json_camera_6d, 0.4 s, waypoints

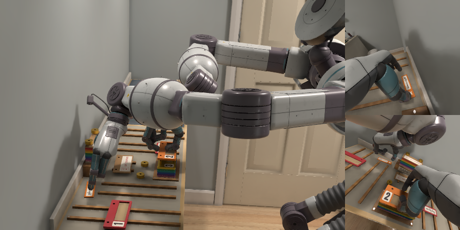R -37 118 1434, -5 98 22, -100 -7 6, 7, tips 24 37 134, 27 74 136, 9 56 78. L -235 180 1294, -35 89 30, -8 -34 93, 53, tips 22 -8 153, 21 -108 154, 9 -55 93. Base. Camera 681, 4 -94 -35
{"right": {"position": [-0.037, 0.118, 1.434], "rotation": [-0.072, 0.211, -0.975, -0.996, -0.066, 0.060], "gripper": 0.007, "thumb": [0.024, 0.037, 0.134], "index": [0.027, 0.074, 0.136], "middle": [0.009, 0.056, 0.078]}, "left": {"position": [-0.235, 0.180, 1.294], "rotation": [-0.934, -0.301, -0.195, -0.085, -0.345, 0.935], "gripper": 0.053, "thumb": [0.022, -0.008, 0.153], "index": [0.021, -0.108, 0.154], "middle": [0.009, -0.055, 0.093]}, "base": [0.000, 0.000, 0.000]}

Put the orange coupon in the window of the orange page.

{"right": {"position": [-0.038, 0.119, 1.434], "rotation": [-0.072, 0.204, -0.976, -0.996, -0.062, 0.061], "gripper": 0.000, "thumb": [0.025, 0.045, 0.131], "index": [0.028, 0.067, 0.132], "middle": [0.009, 0.056, 0.078]}, "left": {"position": [-0.235, 0.180, 1.293], "rotation": [-0.933, -0.303, -0.195, -0.083, -0.345, 0.935], "gripper": 0.053, "thumb": [0.021, -0.007, 0.153], "index": [0.021, -0.108, 0.154], "middle": [0.008, -0.055, 0.093]}, "base": [0.000, 0.000, 0.000]}
